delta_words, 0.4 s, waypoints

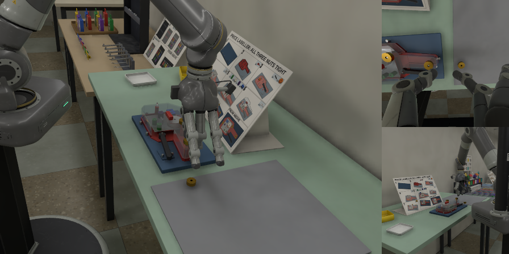R 45 478 752, 0 100 1, 30 1 -95, 35, tips 0 -31 176, 30 124 157, 0 28 178, -30 125 156. Base. Camera 1450, 5 51 86, 100 -9 0

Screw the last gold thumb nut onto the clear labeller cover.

R right 5 down 4 near 45 ccw 43 close 1t500500500i500500500m500500500r500500500 B500500500
